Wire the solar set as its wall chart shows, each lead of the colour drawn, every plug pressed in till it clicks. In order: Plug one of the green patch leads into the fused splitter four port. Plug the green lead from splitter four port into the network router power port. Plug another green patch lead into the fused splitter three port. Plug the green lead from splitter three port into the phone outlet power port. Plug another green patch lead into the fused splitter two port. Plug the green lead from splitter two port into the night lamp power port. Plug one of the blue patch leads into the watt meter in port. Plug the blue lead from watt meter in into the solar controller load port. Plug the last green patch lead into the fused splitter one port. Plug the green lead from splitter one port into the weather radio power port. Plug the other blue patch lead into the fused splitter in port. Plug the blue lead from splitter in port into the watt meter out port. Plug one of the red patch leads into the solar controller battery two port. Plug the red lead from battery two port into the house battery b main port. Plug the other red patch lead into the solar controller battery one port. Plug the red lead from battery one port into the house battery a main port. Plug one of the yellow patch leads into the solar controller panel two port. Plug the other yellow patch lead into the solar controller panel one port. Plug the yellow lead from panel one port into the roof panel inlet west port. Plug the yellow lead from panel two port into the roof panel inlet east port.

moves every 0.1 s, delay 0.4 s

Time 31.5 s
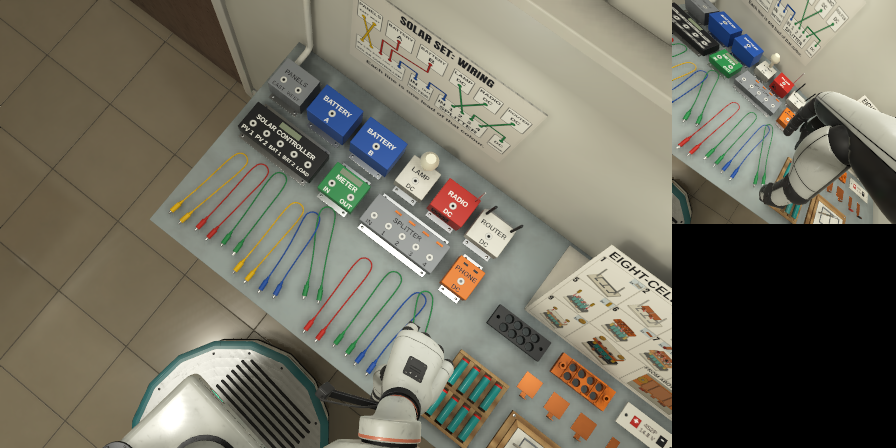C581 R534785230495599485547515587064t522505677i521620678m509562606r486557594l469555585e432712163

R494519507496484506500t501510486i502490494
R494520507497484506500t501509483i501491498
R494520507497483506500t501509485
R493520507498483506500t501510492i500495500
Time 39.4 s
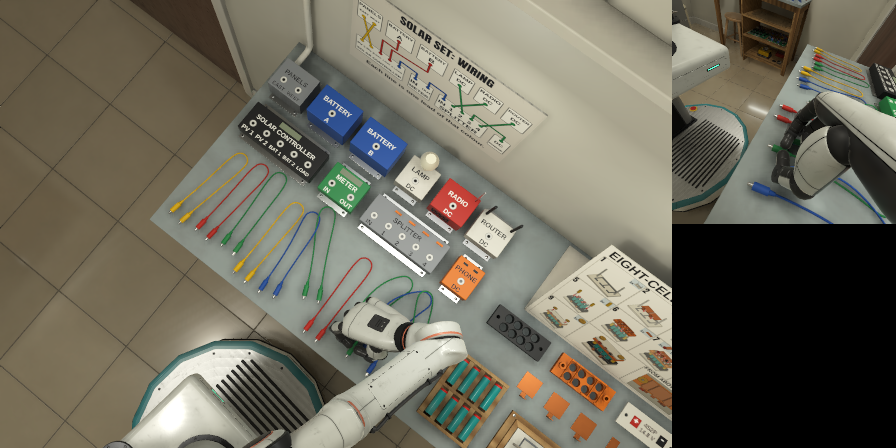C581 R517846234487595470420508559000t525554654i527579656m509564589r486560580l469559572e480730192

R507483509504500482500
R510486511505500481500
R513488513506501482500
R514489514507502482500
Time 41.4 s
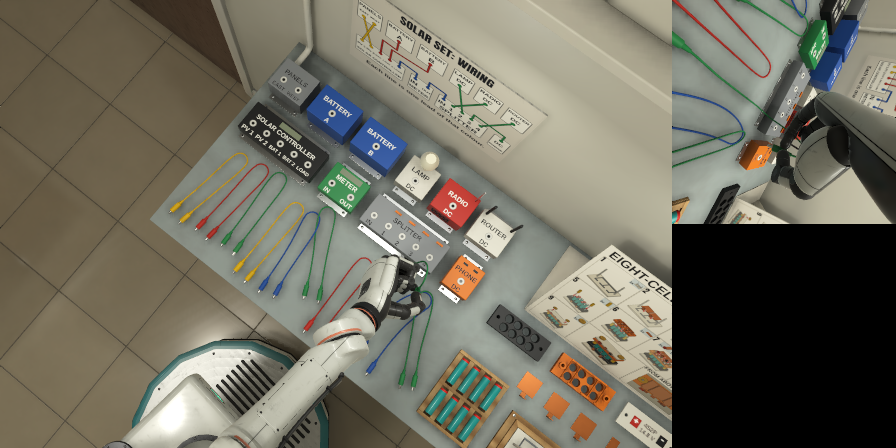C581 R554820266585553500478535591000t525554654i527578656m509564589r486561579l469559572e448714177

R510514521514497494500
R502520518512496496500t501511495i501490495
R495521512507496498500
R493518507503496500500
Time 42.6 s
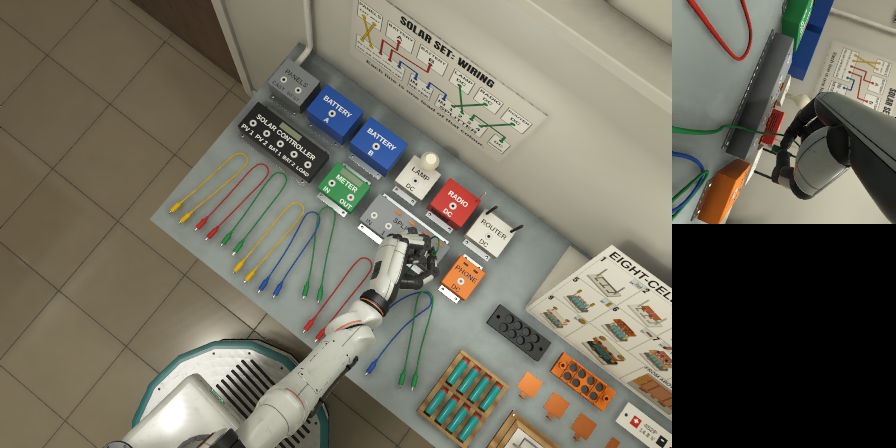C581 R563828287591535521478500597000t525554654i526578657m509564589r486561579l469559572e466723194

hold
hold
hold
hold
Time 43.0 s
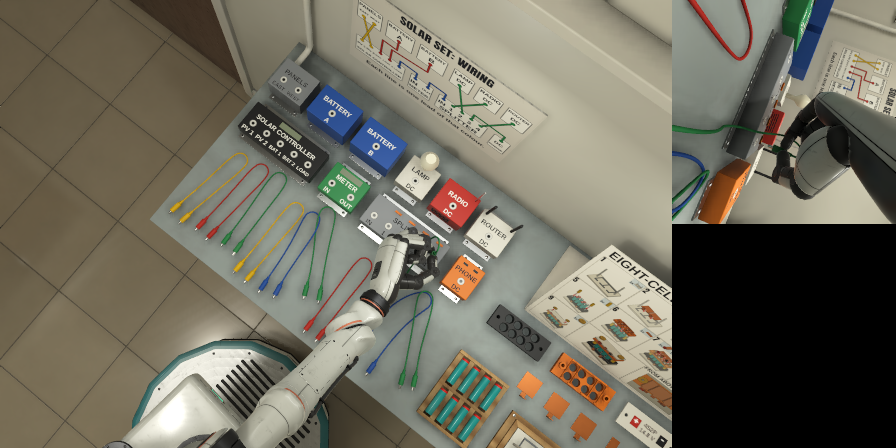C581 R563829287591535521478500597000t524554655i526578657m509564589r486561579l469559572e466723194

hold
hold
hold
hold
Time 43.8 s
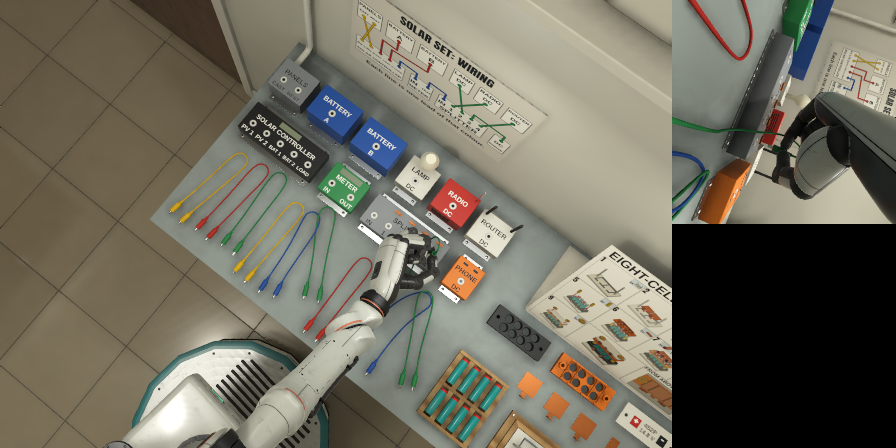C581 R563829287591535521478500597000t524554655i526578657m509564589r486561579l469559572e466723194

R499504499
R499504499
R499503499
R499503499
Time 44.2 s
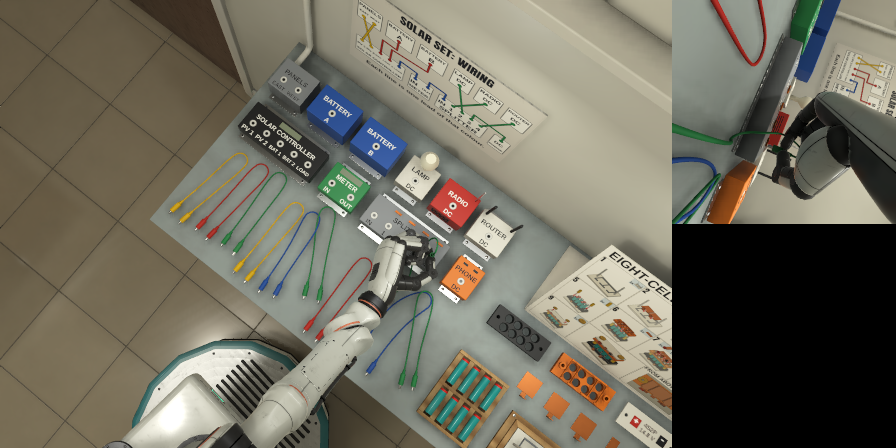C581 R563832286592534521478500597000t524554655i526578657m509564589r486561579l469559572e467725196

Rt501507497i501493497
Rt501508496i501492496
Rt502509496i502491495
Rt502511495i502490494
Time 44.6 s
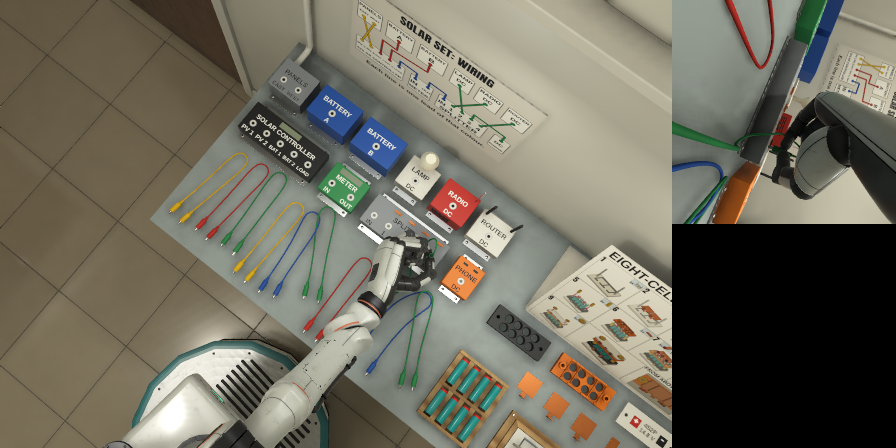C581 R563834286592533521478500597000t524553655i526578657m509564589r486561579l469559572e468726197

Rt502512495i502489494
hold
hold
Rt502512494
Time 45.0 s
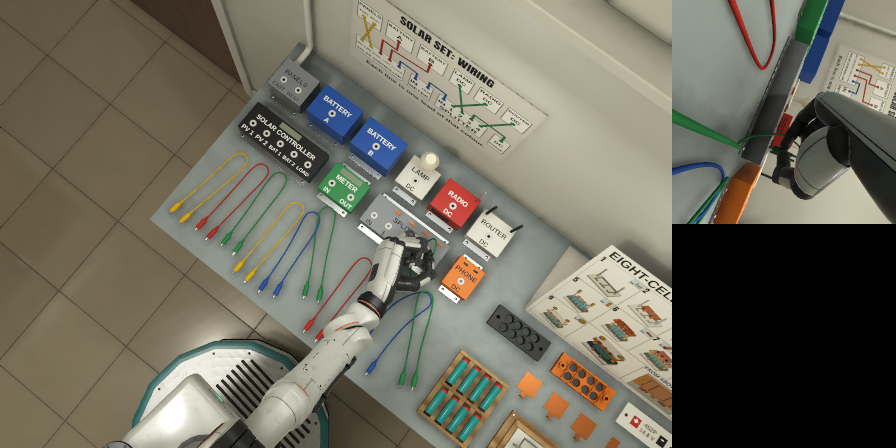C581 R563834286592533521478500597000t524553655i526578657m509564589r486561579l469559572e468726197

hold
hold
hold
hold
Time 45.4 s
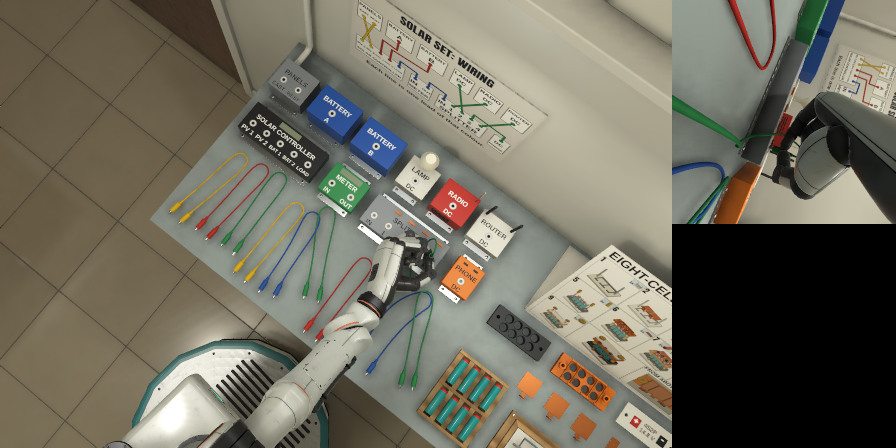C581 R563834286592533521478500597000t524554655i526578657m509564589r486561579l469559572e468726197

hold
hold
hold
hold
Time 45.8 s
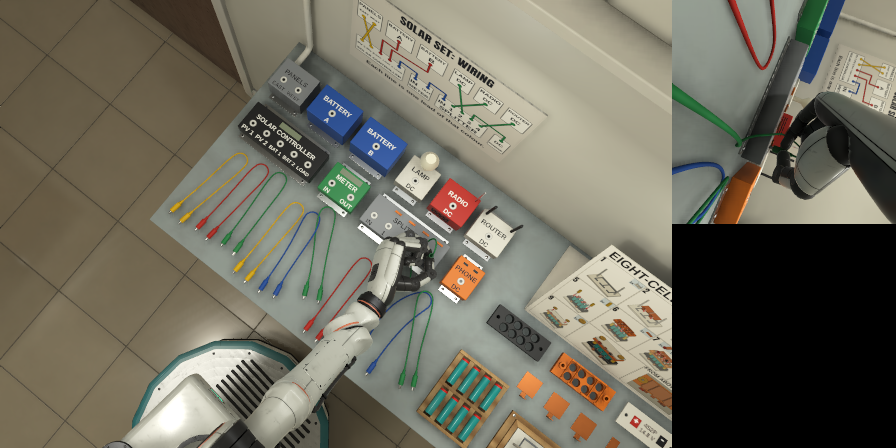C581 R563834286592533521478500597000t524554655i526578657m509564589r486561579l469559572e468726197

hold
hold
hold
hold
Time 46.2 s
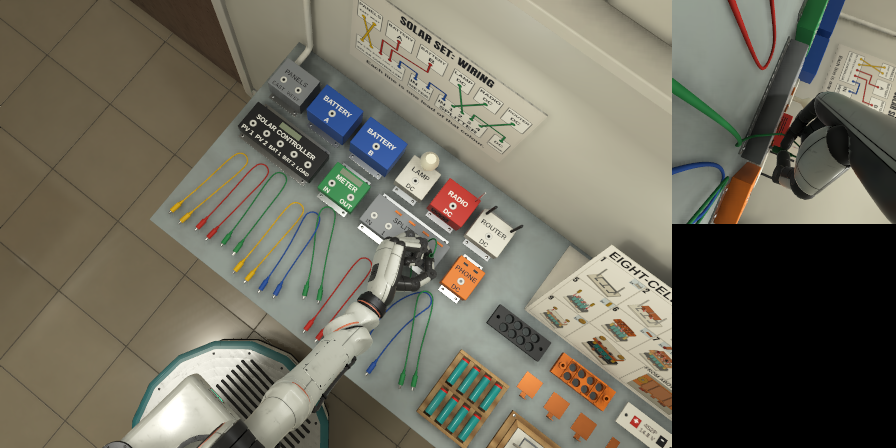C581 R563834286592533521478500597000t524554655i526578657m509564589r486561579l469559572e468726197

hold
R500502499501500501500t502514493i503486492m500500501l500500501
R500504498502500501500t503521489i504480488r500500501
R500508498501500501500t504522488i505479487
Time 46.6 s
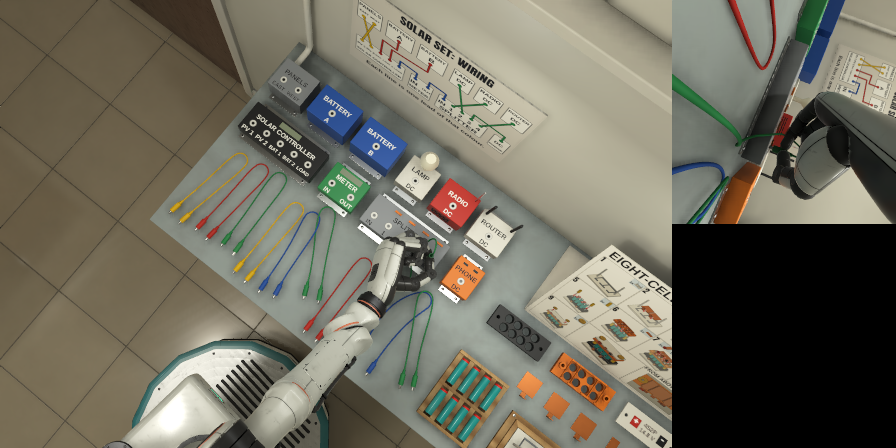C581 R563834286592533521478500597000t524554655i526578657m509564589r486561579l469559572e468726197

R500511497r499500500l501500500
R499512497i505478486
R499513497t505522488
hold
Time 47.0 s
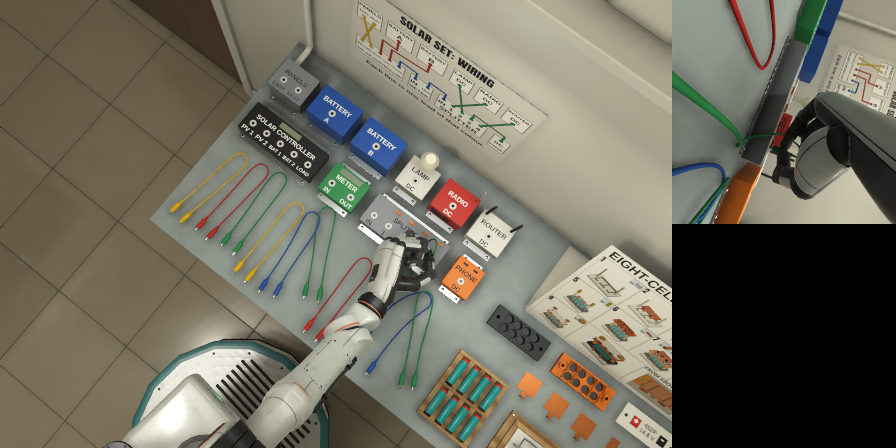C581 R563835286592534521478499597000t524554655i527578657m509564589r486561580l468559572e469726197

hold
R499504499
R499500500
hold
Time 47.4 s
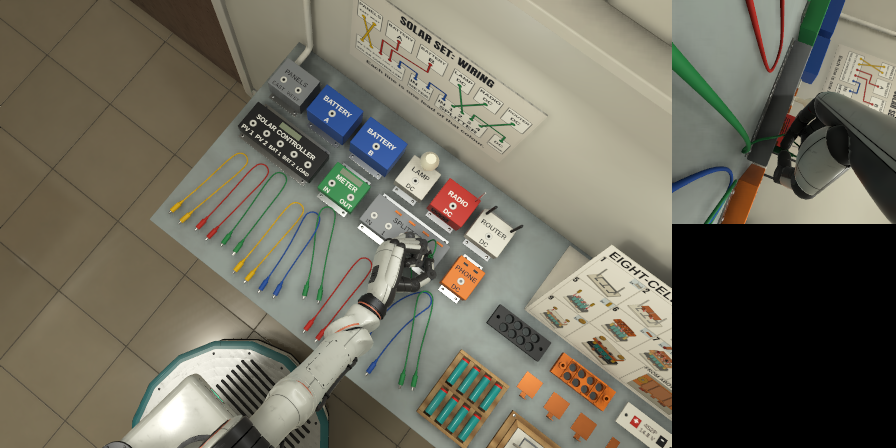C581 R563837286592534522477499597000t522554655i526578657m509564589r485561580l469559573e470727198

hold
R499500499
Rt504515491i503486490m500500503r500499502l501499502
Rt503501498i501500496m500498510r501495505l502497508
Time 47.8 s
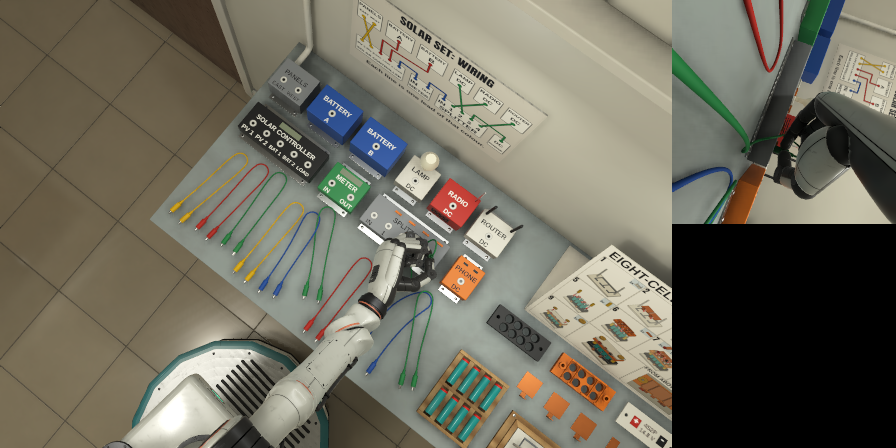C581 R563837286591535521478499597000t522554655i526578657m509564589r485561580l469559573e470727198

Rt502491501i499510499m500499508r501497511l501498506
Rt502489501i499511500m499499511r500499510l501498508
Ri498509502m499500508r500500506l500499506
Rt500497500i499503501m500499505r500500503l501499503
Rm500500502l500500501
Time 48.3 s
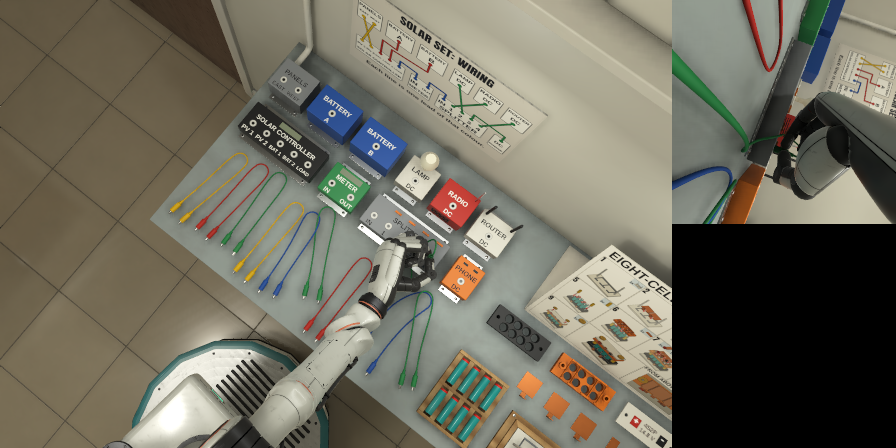C581 R563837286591534521478499597000t523553654i526579655m509562596r486557584l470557578e470727198

hold
R500499499l500500501
hold
hold
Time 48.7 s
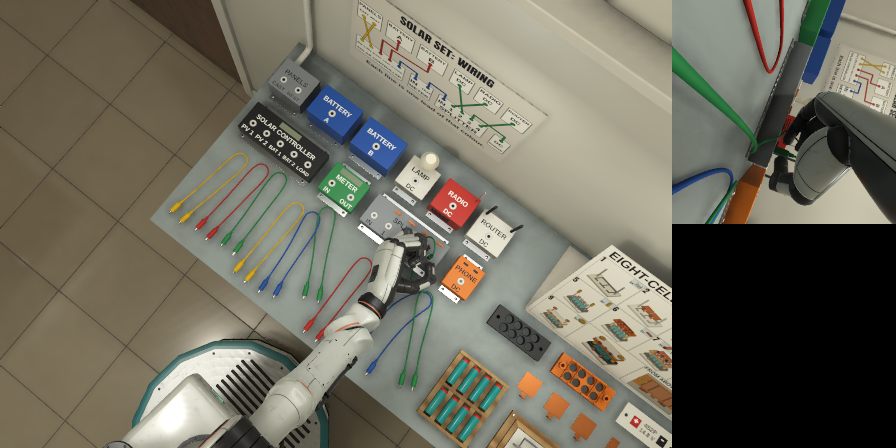C581 R563837286591534521478499597010t525544655i525590657m509561605r486557593l470555584e470727198

R499498499
R496496499
R494494498
R491490497
R490486497
R492479498
R495475499499500499500
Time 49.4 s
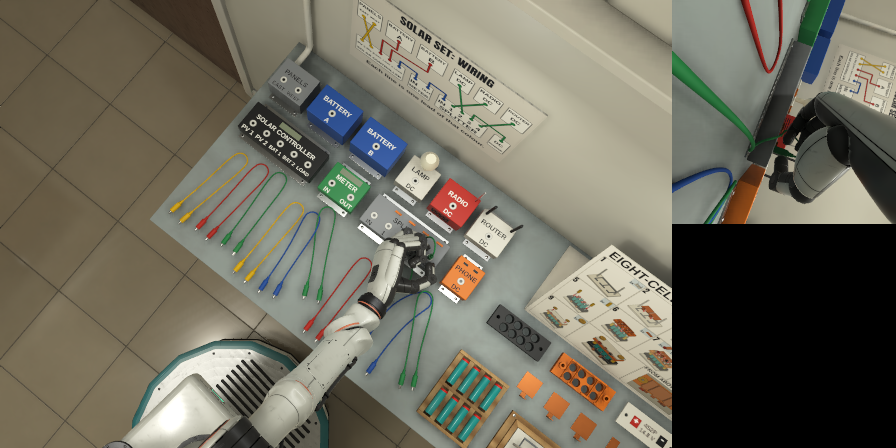C581 R562837286591534521478499597010t525544655i525590657m509561605r486557594l470555585e469727198

R496475498495501500500
R494480496491502503500
R491484494489501504500
R489488492489500505500
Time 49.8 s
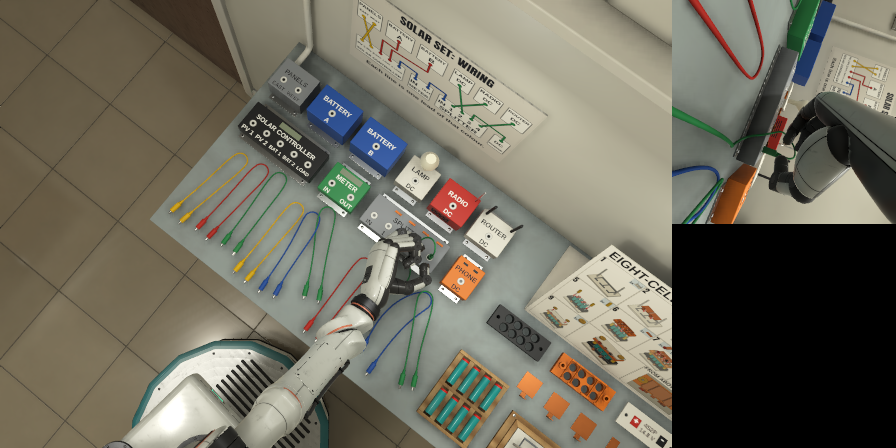C581 R559831285591534521478499597010t525544655i525590657m509561605r486557594l470555585e465723194

R488492490489500506500
R487495489488500507500
R486497489487500508500
R487497489488500508500
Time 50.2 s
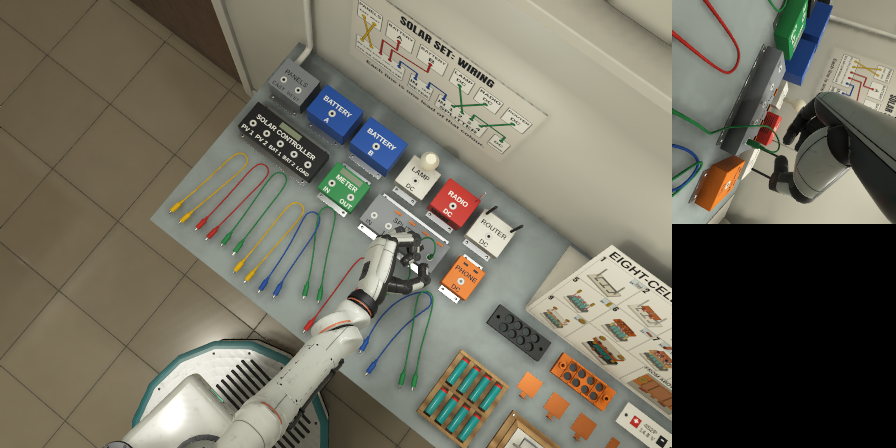C581 R556822283591539516479510597010t525544655i525590657m509561605r486557594l470555585e456718187

R488497489488499508500
R488499489488498509500
R488499489488498510500
R488500489489498511500
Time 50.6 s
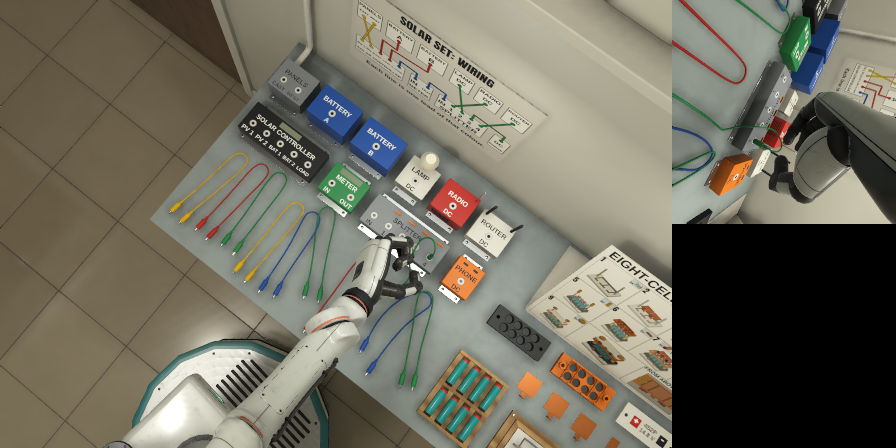C581 R550821279587549509476525594010t525544655i525590657m509561605r486557594l470555585e450715182

R489500489489498511500
R489501489489498512500
R490502488489498513500
R490502488489498514500
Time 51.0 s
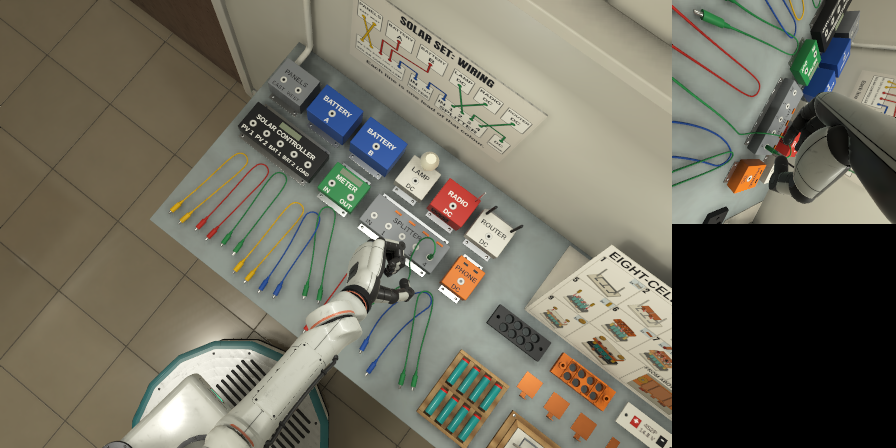C581 R544821274580560502469538587010t525544655i525590657m509561605r486557594l470555585e448715179

R490503489490498514500
R490504490491498515500
R491504490491498516500
R492505490491498516500
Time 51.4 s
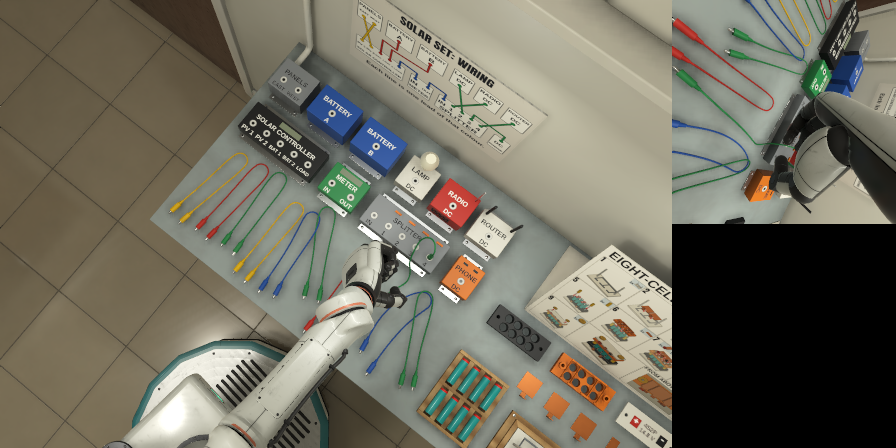C581 R538822269569572494458546578010t525544655i525590657m509561605r486557594l470555585e449715180

R492506490492498516500
R493506490493499517500
R494507491494499517500
R495509492495500517500
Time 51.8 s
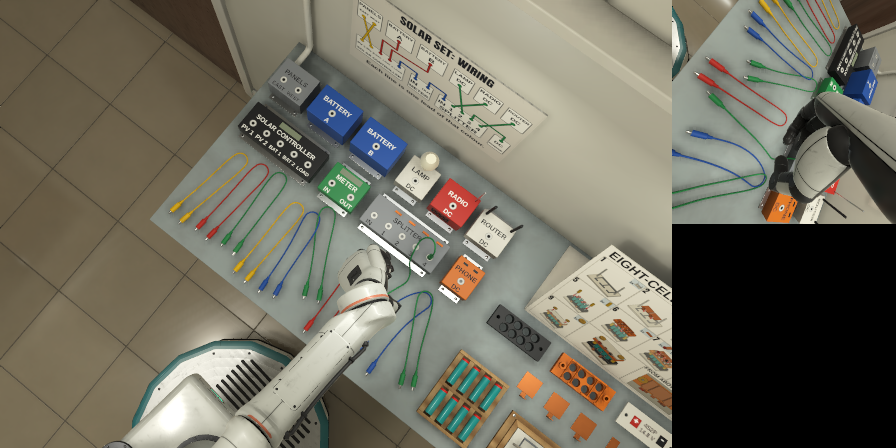C581 R532824264552584486445546570010t525544655i525590657m509561605r486557594l470555585e454717184

R496511492495500518500
R497511493496500518500
R498512494497501518500
R498513494497501518500
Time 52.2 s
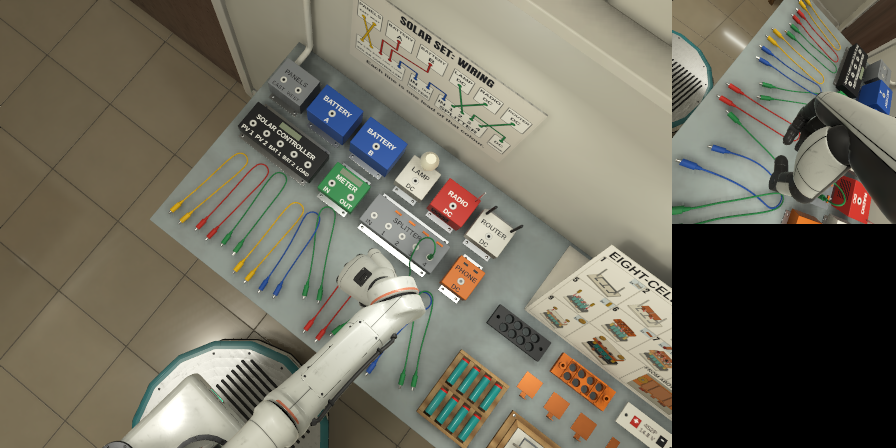C581 R528827260532593479432537563010t525544655i525590657m509561605r486557594l470555585e463721190

R499514494497502518500
R499515495498502517500
R498516495498502515500
R497516494498502512500
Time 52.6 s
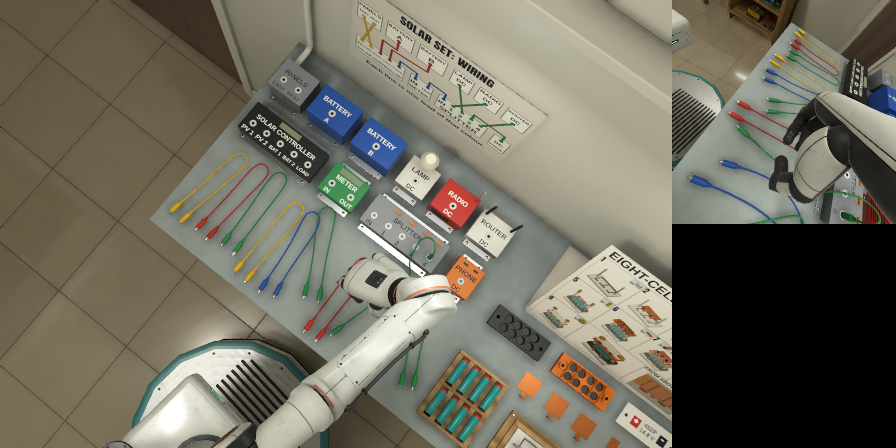C581 R524831257507596474423521561010t525544655i525590657m509561605r486557594l470555585e474728196

R498511496
R499504498
R499500499500500500500
hold
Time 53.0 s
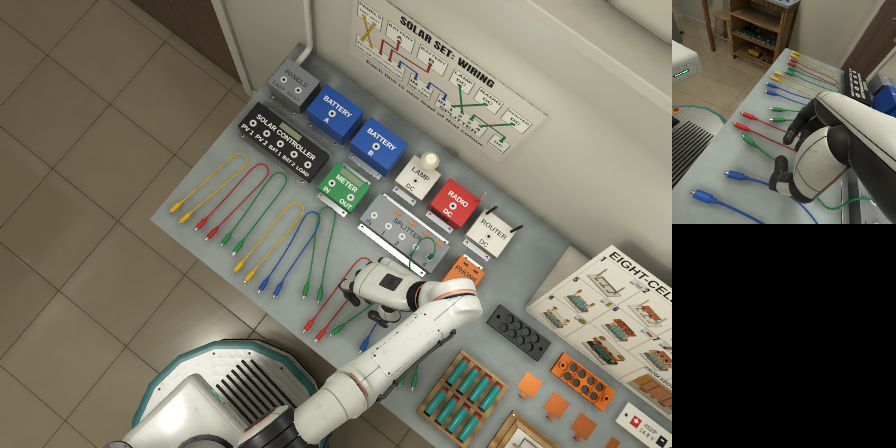C581 R522837256483594472421504562010t525544655i525590657m509561605r486557594l470555585e485738201

hold
R493501494500505500500
R486503488500509500500
R480504482500511500500
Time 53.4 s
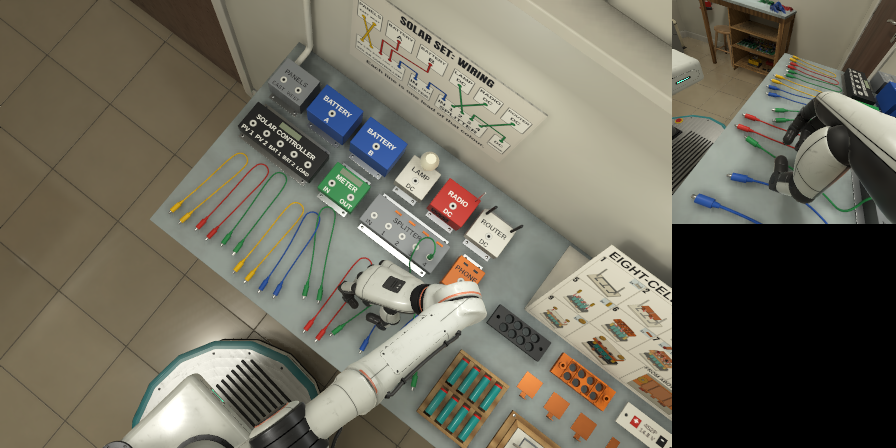C581 R522840255477593471422500562010t525544655i525590657m509561605r486557594l470555585e488741202

R478506480500511500500
R479510482501511500500
R484514486501510500500
R490516491500506500500
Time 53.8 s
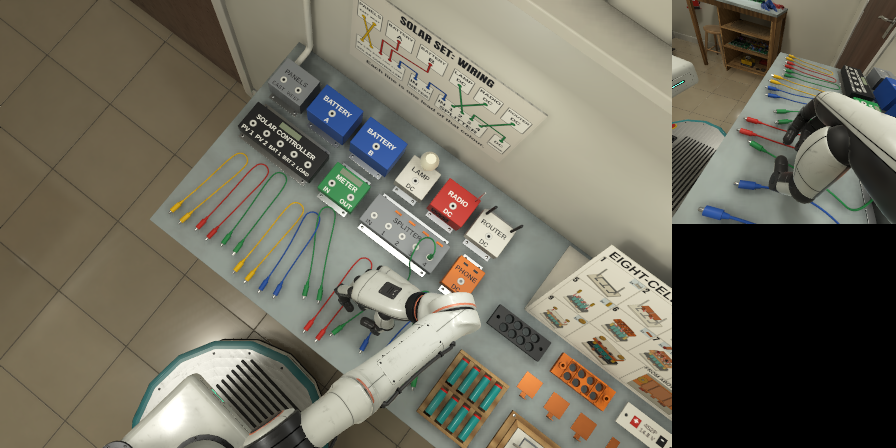C581 R518841251474593473428500569010t525544655i525590657m509561605r486557594l470555585e486738199

R496514496500502500500
R498511499
R500506499
hold
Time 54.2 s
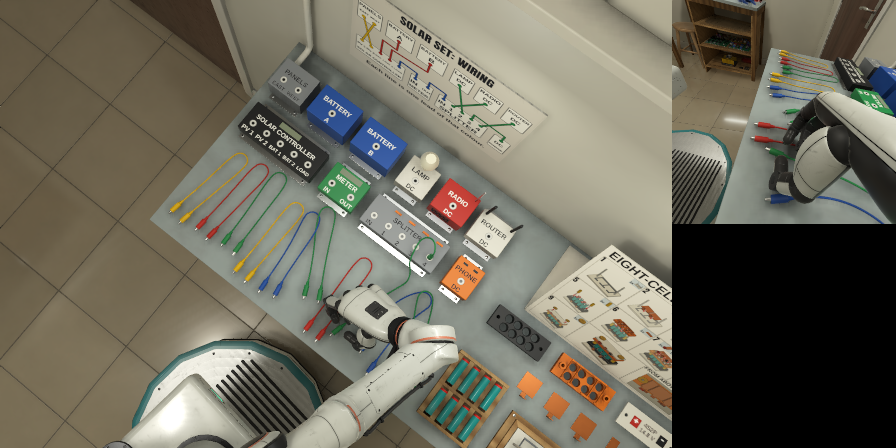C581 R510846245470593477439500579010t525544655i525590657m509561605r486557594l470555585e481731192

R500501499i500499500
hold
hold
hold
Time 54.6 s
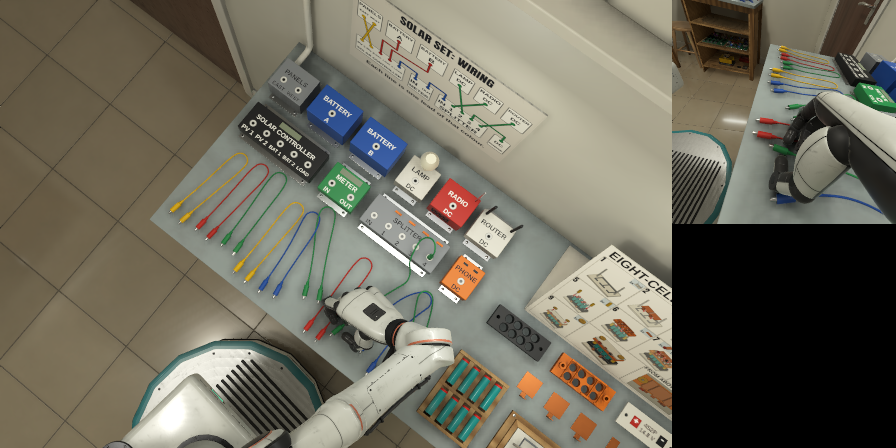C581 R509850245470593477440500580010t525544655i525590657m509561605r486557594l470555585e482731193

hold
Rt499503499i500497500
Rt499505499i500495500
Rt500504500
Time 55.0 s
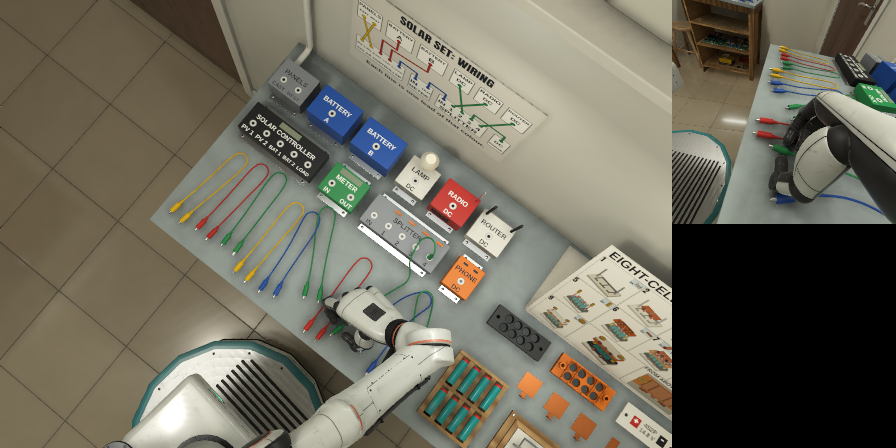C581 R509850245470593478440500580010t525544655i525589656m509561605r486557594l470555585e482732193

Rt500503500i500495500
Rt500502500i500495500
Rt500503500
Rt500503500i500495500
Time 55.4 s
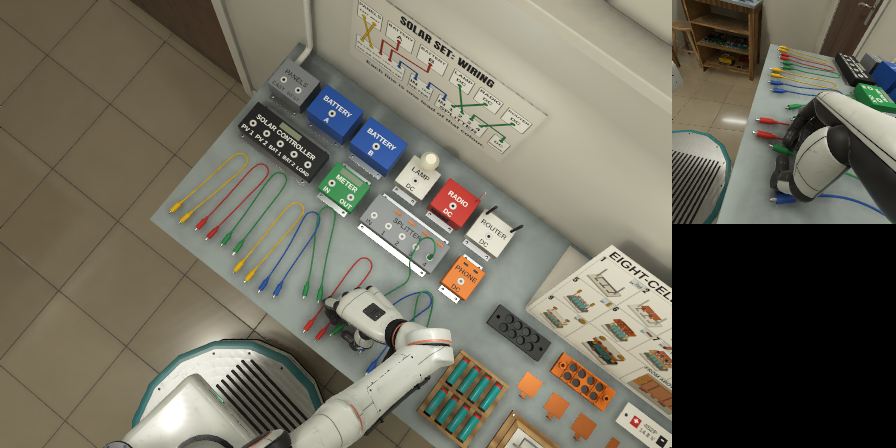C581 R509850245470593478440500580005t524548654i525587657m509561605r486557594l470555585e482732193

Rt500503500i500495500
Rt500503500i501495500
Rt500504500i500500499
Rt501503499i501495498m500500499r500500499l501500499
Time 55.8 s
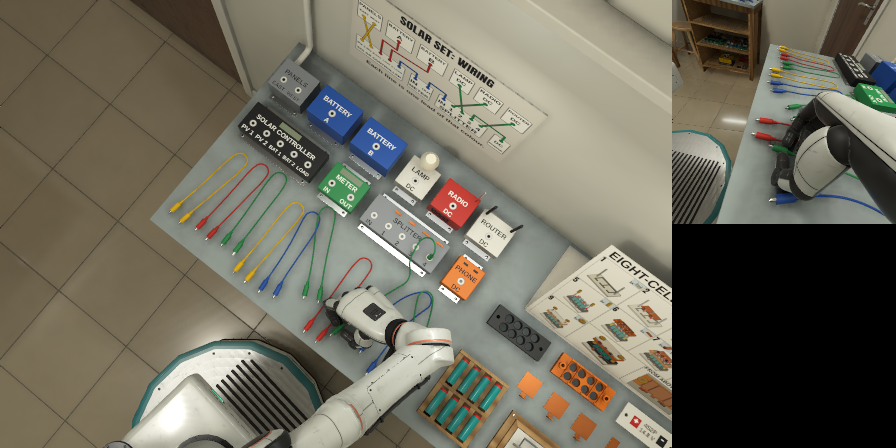C581 R509850245470593478440500580000t524551655i525583657m509561605r486557594l470555585e482732193

Rt501507496i501491496m500500496r500500496l501501496
Rt501510494i502488494m500499495
Rt501510495i502489495m500500495r500500496l501501496
Rm500500495r500500496l501501496
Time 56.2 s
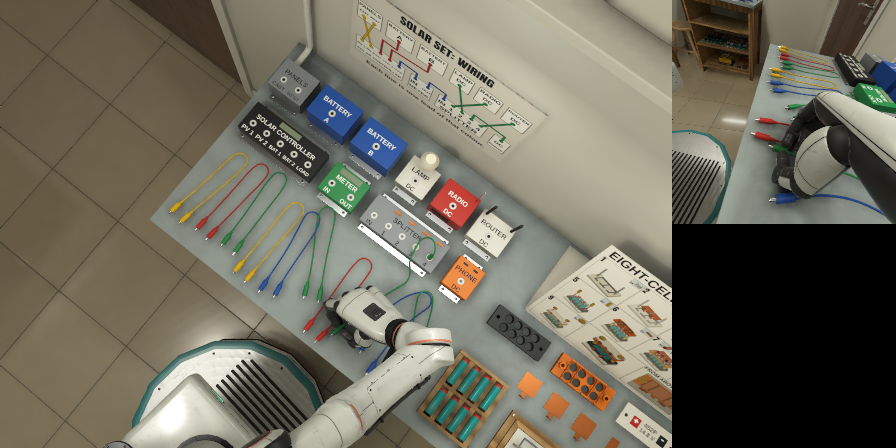C581 R509850245470593478440500580000t524554655i526582657m509562606r486557594l470555585e482732193

Rm500500496r500500496
R499499498500500499500m500500496r500501496l500501497
R499493498500499496500m500500496r500501496l500501497
R498486499499498493500m500500496r499501496l500501497
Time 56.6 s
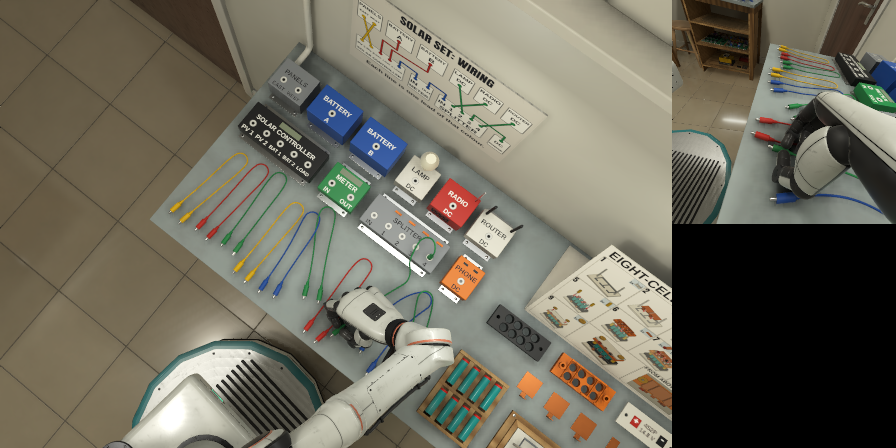C581 R509850245470593477440500580000t524554654i526579656m509561599r486557589l470556580e482732193

R497480500498497489500t502510495m500501496r499501497l500501497
R497479500497496485500
R497478500497495483500m500502498r500502498l500501498
R498480501497495483500
